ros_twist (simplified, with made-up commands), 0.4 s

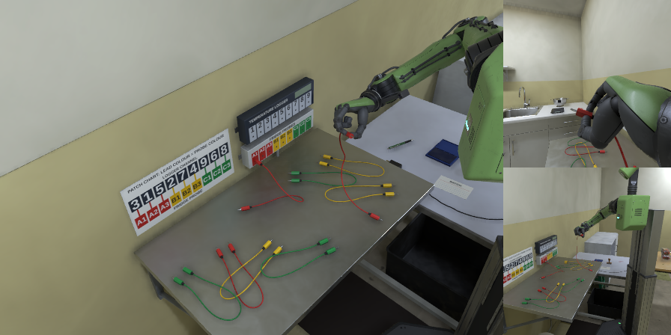R 374 -171 334, 14 81 -56, 77 26 58, 1, tips 19 35 106, 18 57 108, 7 45 62, -11 43 56. Base. Camera 360 767 1030, 22 -73 -65, -97 -22 -8

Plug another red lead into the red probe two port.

twist: {linear: {x: 0.124, y: -0.048, z: -0.026}, angular: {x: 0.36, y: 0.32, z: -0.93}}
gripper: {position: 0.000}
thumb: {thumb_x: 0.000, thumb_y: 0.000, thumb_z: 0.000}
index: {index_x: 0.000, index_y: 0.000, index_z: 0.000}
middle: {middle_x: 0.000, middle_y: 0.000, middle_z: 0.000}
ring: {ring_x: 0.000, ring_y: 0.000, ring_z: 0.000}
cmd_vel: {linear: {x: 0.000, y: 0.000}, angular: {z: 0.000}}
